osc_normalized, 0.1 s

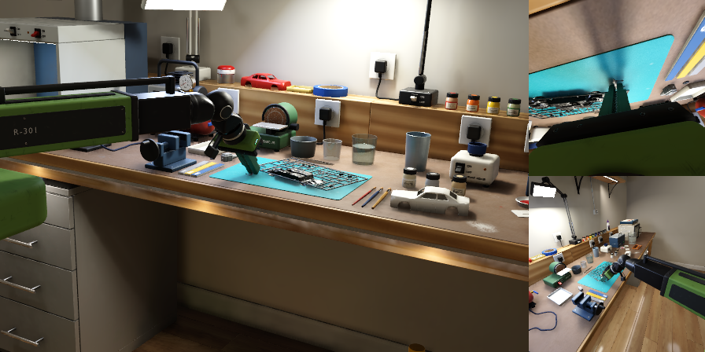R 289 763 19, 1 68 -74, -100 2 0, 5. Camera 1092 -702 470, -45 85 -27, 88 47 3

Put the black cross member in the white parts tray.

[0.007, -0.004, 0.006, 0.014, 0.061, 0.000, 0.88]
